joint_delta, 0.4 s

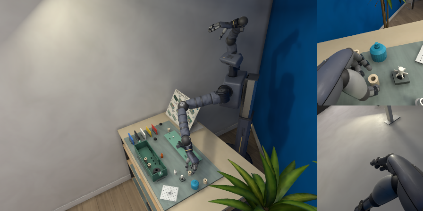R joints 163 12 -54 73 88 -104 36, 222 8 826, 68 7 -73, 59 54 60, 96, tips 15 -12 123, 21 106 124, 4 106 125, -13 107 122, -28 104 102. L joints 78 28 117 90 -104 -22 66, 125 779 52, 5 43 -90, 94 -32 -11, 23, tips 15 -21 124, 15 -73 125, 6 -44 74, -10 -40 66, -21 -39 59. Torso joints 694. Base. Camera -243 1629 1219, 47 -70 -53, -86 -51 -10

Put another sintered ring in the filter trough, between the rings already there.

L478497513488504506506492t500494500i499506500m500500500r500500500l500500500 B500500500
